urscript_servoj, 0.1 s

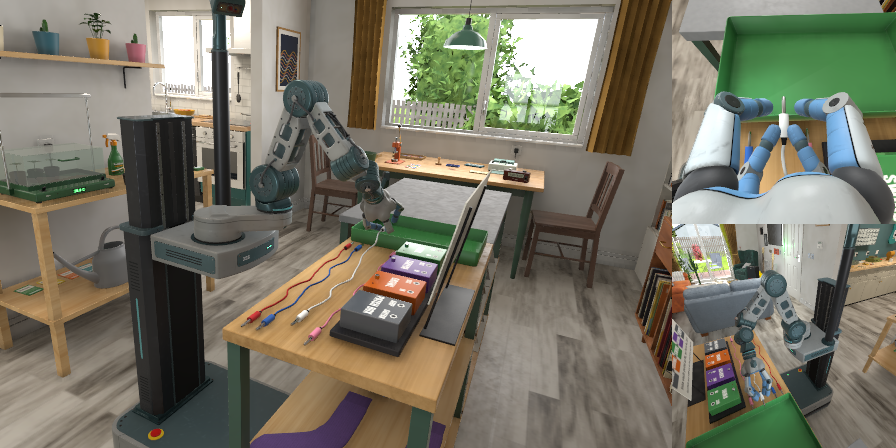R joints -44 47 15 132 -51 25 68, 458 340 95, 1 71 -71, 70 -50 -50, 33, tips 0 -33 157, 32 0 158, 0 19 157, -19 0 157. Torso joints 570. Base. Camera 899 -949 517, -41 86 -31, 89 45 6
servoj([-0.7611, 0.8252, 0.2560, 2.3041, -0.8924, 0.4353, 1.1860])
rq_move(203)
set_thumb([0.000, -0.033, 0.157])
set_index([0.032, 0.000, 0.158])
set_middle([0.000, 0.019, 0.157])
set_ring([-0.019, 0.000, 0.157])
set_torso([0.570])
set_base([0.000, 0.000, 0.0000])

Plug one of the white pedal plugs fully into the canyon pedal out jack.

servoj([-0.7572, 0.8232, 0.2468, 2.2964, -0.8874, 0.4472, 1.1779])
rq_move(226)
set_index([0.033, 0.000, 0.157])
set_middle([0.000, 0.005, 0.150])
set_ring([-0.005, 0.000, 0.150])
set_base([0.000, 0.000, -0.0001])
